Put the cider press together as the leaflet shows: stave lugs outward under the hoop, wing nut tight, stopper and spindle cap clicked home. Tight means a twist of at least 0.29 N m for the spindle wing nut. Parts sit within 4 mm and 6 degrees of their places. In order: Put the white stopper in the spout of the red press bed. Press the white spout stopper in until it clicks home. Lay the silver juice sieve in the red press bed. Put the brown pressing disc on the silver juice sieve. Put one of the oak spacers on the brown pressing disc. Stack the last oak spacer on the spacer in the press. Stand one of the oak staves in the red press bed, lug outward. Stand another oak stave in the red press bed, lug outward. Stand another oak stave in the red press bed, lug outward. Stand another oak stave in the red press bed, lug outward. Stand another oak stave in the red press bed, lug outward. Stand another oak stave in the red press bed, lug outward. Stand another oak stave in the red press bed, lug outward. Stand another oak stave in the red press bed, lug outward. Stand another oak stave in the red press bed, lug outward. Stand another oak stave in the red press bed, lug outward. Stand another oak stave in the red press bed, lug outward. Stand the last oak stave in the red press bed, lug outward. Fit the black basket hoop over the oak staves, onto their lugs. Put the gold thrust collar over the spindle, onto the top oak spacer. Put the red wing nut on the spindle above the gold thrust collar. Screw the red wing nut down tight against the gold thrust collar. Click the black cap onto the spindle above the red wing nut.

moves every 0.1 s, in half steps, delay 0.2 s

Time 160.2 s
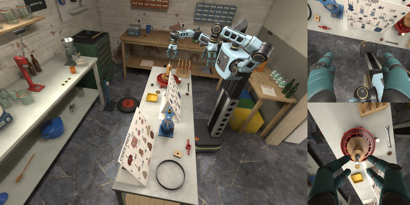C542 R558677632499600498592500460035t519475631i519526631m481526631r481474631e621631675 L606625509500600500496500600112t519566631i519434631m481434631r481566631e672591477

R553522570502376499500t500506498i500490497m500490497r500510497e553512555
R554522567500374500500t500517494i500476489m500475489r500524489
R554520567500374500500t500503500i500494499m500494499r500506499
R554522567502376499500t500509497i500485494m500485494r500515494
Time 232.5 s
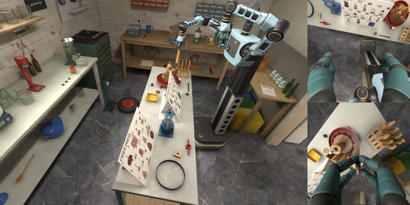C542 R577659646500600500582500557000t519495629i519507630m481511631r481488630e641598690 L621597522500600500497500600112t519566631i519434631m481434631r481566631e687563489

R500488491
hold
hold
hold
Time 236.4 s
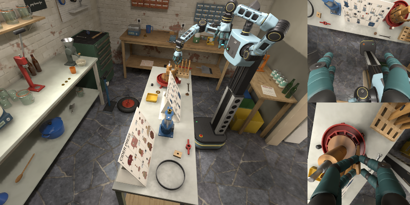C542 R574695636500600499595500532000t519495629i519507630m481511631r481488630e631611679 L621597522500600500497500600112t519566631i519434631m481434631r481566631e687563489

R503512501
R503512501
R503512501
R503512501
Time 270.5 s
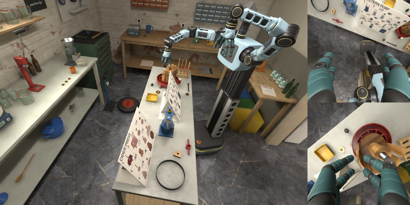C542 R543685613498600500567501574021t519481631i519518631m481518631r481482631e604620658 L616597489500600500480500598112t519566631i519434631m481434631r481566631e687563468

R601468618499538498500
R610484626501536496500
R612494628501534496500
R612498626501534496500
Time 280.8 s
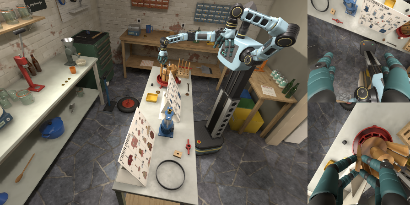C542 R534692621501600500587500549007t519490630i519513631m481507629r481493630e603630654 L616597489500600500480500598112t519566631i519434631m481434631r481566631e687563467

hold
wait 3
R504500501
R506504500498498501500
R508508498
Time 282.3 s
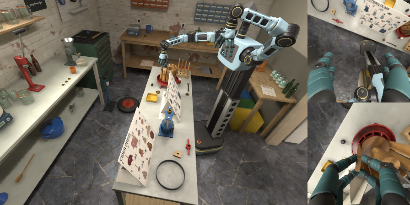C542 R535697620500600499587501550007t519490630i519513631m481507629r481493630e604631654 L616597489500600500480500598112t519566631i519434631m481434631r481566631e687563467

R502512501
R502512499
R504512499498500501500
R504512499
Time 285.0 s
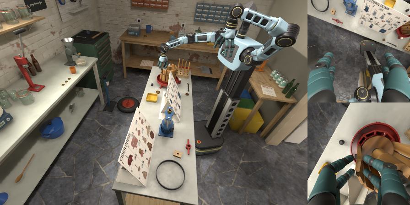C542 R535701620500600498587501550021t519482631i519519631m481518631r481482631e604633654 L616597489500600500480500598112t519566631i519434631m481434631r481566631e687563467

R518384518502516499500
R535396535500518500500
R561422567499522498500e546466578
R584446594499524498500e570470598
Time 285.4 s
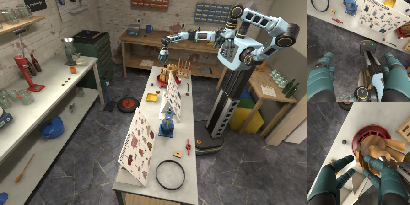C542 R537683623499600498591501542021t519482631i519519631m481518631r481482631e606626660 L616597489500600500480500598112t519566631i519434631m481434631r481566631e687563467

R602470614501524498500
R609484622501524498500
R611492624501524498500
R611496622499522496500
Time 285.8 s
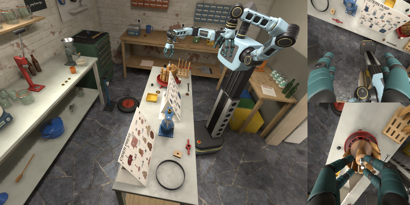C542 R553676641499600499596502528021t519482631i519519631m481518631r481482631e621622679 L616597489500600500480500598112t519566631i519434631m481434631r481566631e687563468

R610500620499522496500
R610500620501522496500
R610500620501522498500
R610500620501522498500
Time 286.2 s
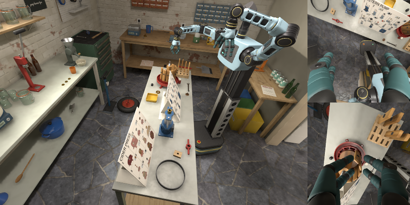C542 R572675663499600499599501515021t519482631i519519631m481518631r481482631e644618691 L616597489500600500480500598112t519566631i519434631m481434631r481566631e687563468

R610510620501524498500e620476511
R607526617501524498500
R597558605501526498500
R583586590501528498500
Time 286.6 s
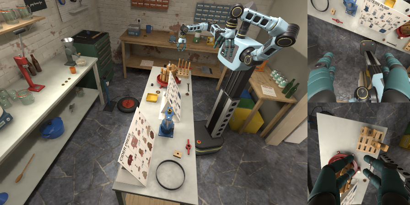C542 R589677682499600499600501503021t519482631i519519631m481518631r481482631e662614694 L616597489500600500480500598112t519566631i519434631m481434631r481566631e687563468

R558612564502528499500
R537622539502524499500e494508502
R520608517502518499500
R510582505502512499500
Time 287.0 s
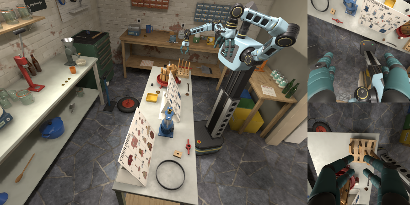C542 R602693697500600499599500486021t519482631i519519631m481518631r481482631e674611693 L617597489500600500480500598112t519566631i519434631m481434631r481566631e687563468

R504546499
hold
R503502497501502502500
hold
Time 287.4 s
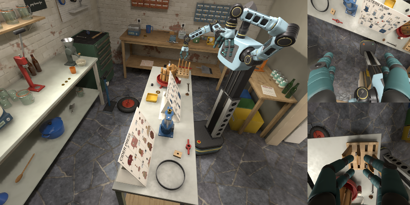C542 R603707698501600500598499479021t519482631i519519631m481518631r481482631e670613694 L616597489500600500480500598112t519566631i519434631m481434631r481566631e687563468

hold
hold
hold
hold
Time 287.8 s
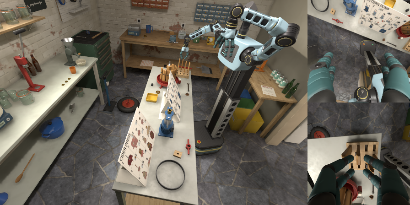C542 R604707698500600500598500478021t519482631i519519631m481518631r481482631e670613694 L616597489500600500480500598112t519566631i519434631m481434631r481566631e687563468

hold
R501498498
hold
R501498498
R501498498
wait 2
R504514499
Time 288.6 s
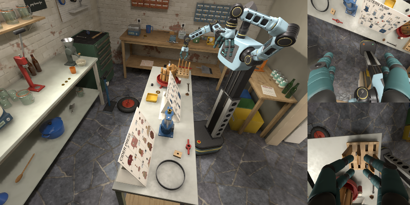C542 R603707698500600500598500478021t519482631i519519631m481518631r481482631e669613694 L616597489500600500480500598112t519566631i519434631m481434631r481566631e687563468

R504530499500498500500
R506540498
R504538499
R504524499502498501500
R504510499
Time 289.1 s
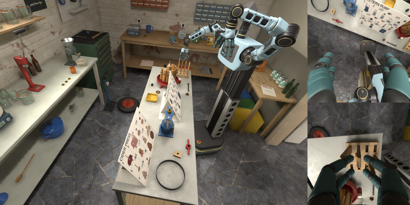C542 R603711698500600500598500479021t519482631i519519631m481518631r481482631e667614694 L616597489500600500480500598112t519566631i519434631m481434631r481566631e687563468

hold
R503498497500500500500
hold
hold
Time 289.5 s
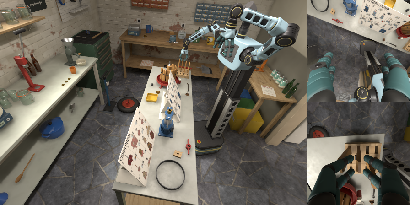C542 R603714698500600501598500480021t519482631i519519631m481518631r481482631e666614694 L616597489500600500480500598112t519566631i519434631m481434631r481566631e687563468

Rt500504500i500496500m500496500r500504500
hold
Rt500504500i500496500
R504498499t500504500i500496500m500496500r500504500
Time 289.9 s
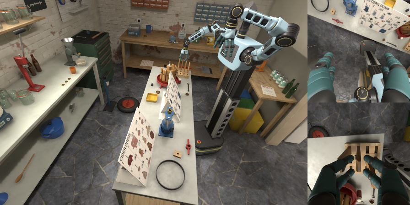C542 R603714698500600500598500480018t519484631i519517631m481516631r481483631e665614694 L616597489500600500480500598112t519566631i519434631m481434631r481566631e687563468

Rt500504500i500496500r500504500
Rt500504500i500496500m500496500
Rt500499500i500501500m500496500r500504500
Rt500502499i500495498m500497499r500503499
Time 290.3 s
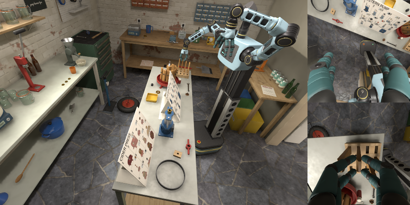C542 R603714698500600500598500480010t519487631i519514631m481513631r481487631e665614694 L616597489500600500480500598112t519566631i519434631m481434631r481566631e687563468

Rt500506498i500490496m500492497r500508497
Rt500508497i500488495m500491495r500510495
R502496499t500505498i500492497m500493497r500508497
R502478499i500492497r500507497
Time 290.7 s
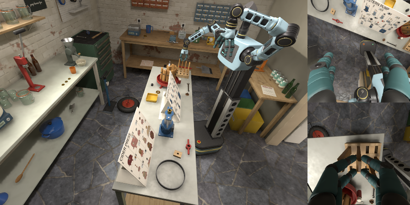C542 R603714698500600500598500480008t519489631i519513631m481511631r481489631e665614694 L616597489500600500480500598112t519566631i519434631m481434631r481566631e687563468

R504456499
R503426497e539490497
R503402497e544488495
R502376499t499506498i500490496m500492497r500508497e552486493
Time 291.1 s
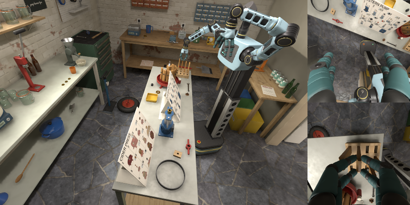C542 R603710698500600500598500480008t519489631i519512631m481511630r481489630e669613694 L616597489500600500480500598112t519566631i519434631m481434631r481566631e687563468

R502356499500498500500t499507497i500488495m500491496r500510496e548486492
R499346496m500490496e533488492
R493344492499498498500e522494496
R477352478t500507497
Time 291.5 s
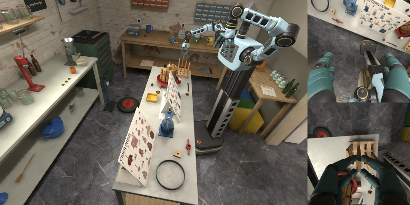C542 R603691698499600501598501480008t519489631i519512631m481511630r481489630e676611693 L616597489500600500480500598112t519566631i519434631m481434631r481566631e687563468

R455362459498498499500
R427390436
R405420417499496498500
R389454405
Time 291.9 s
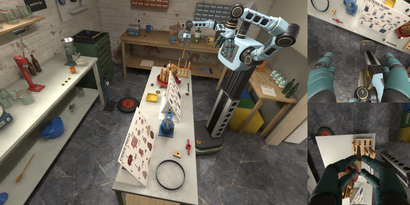C542 R600665695500600501598501481007t519489630i519512631m481511630r481490630e676610692 L617597489500600500480500598112t519566631i519434631m481434631r481566631e687563468

R380478398
R378494396498498501500
R380498396
R382500395
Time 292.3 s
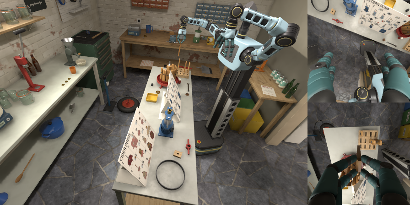C542 R581654680501600501598499483007t519489630i519512631m481510630r481490630e655613693 L616597489500600500480500598112t519566631i519434631m481434631r481566631e687563468

R381502393e361522430
R381502393501498502500
R381502393
R384502396
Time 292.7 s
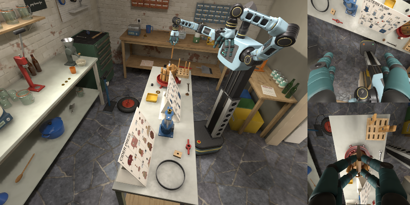C542 R557655660502600499599498484007t519489630i519512631m481510630r481490630e624620681 L616597489500600500480500598112t519566631i519434631m481434631r481566631e687563468

R392502402501498504500
R414500421
R439498443
R468498470
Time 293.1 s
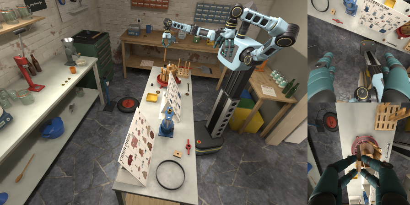C542 R538655644502600499599498485007t519489630i519512631m481510630r481490630e609619666 L616597489500600500480500598112t519566631i519434631m481434631r481566631e687563468

hold
R499498498t500506498i500490496m500493497r500508497
Rt500504499i500492497m500494498r500506498
R502498499501500502500
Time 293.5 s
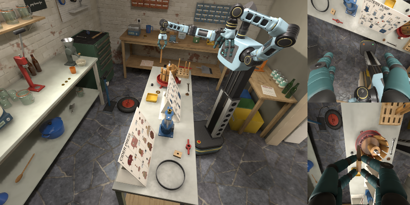C542 R530655637501600500599499485007t519489630i519512631m481510630r481490630e603617655 L616597489500600500480500598112t519566631i519434631m481434631r481566631e687563468

Rt500505498r500506497
hold
hold
hold
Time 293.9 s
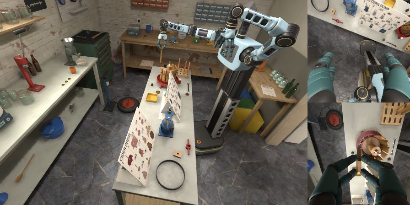C542 R530655637500600500599500485008t519488631i519512631m481511630r481489631e603617655 L616597489500600500480500598112t519566631i519434631m481434631r481566631e687563468

hold
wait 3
R504500501
hold
hold
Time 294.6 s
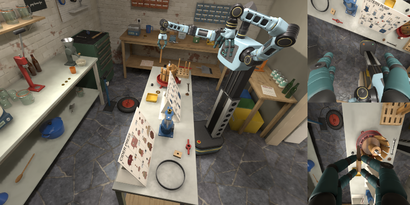C542 R530655637500600500599500485008t519489631i519512631m481510630r481489630e603617655 L616597489500600500480500598112t519566631i519434631m481434631r481566631e687563468

hold
R503510489499494498500
R503526480499490496500
R504560478
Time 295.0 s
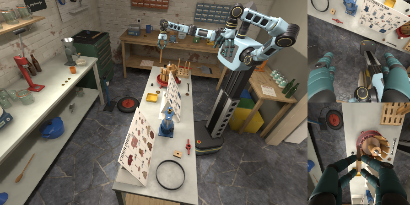C542 R530655637500600500599500485008t519489631i519512631m481510630r481489630e603618656 L616597489500600500480500598112t519566631i519434631m481434631r481566631e687563468

R506590484
R509610489
R512614492t500506498i500490496m500493497r500508497
R515608494i500489495m500492496r500509496
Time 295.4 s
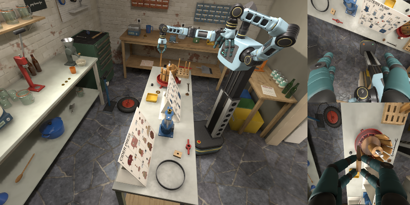C542 R530670633502600500599498489008t519489631i519512631m481510630r481489630e603624655 L616597489500600500480500598112t519566631i519434631m481434631r481566631e687563468

R514600492t500507497i500488495m500490496r500510496
R512582492m500491496
R510564493
R507538496t499507497i500488495
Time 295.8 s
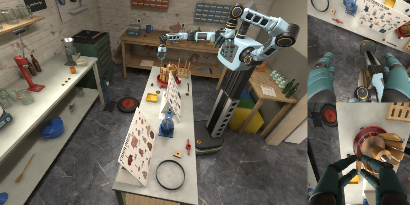C542 R532688632502600500599498489007t519489630i519512631m481510630r481490630e604631656 L616597489500600500480500598112t519566631i519434631m481434631r481566631e687563468

hold
Rt499505498i500492497m500496498r500505498
hold
hold
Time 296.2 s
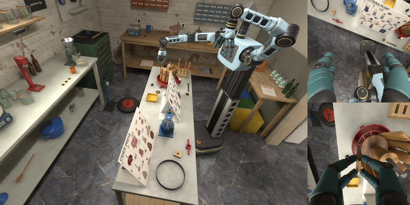C542 R533693632502600500599498489007t519489630i519512631m481510630r481490630e605633655 L616597489500600500480500598112t519566631i519434631m481434631r481566631e687563468

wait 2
R504500499
R507504496
R509508495
R509508495
R510510497
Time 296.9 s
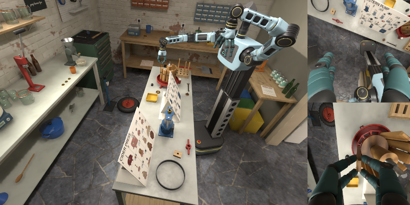C542 R533694631502600500599498489008t519489630i519513631m481510630r481490630e605633656 L616597489500600500480500598112t519566631i519434631m481434631r481566631e687563468

R506510498
R504512499
R502512499
R504512499501498502500
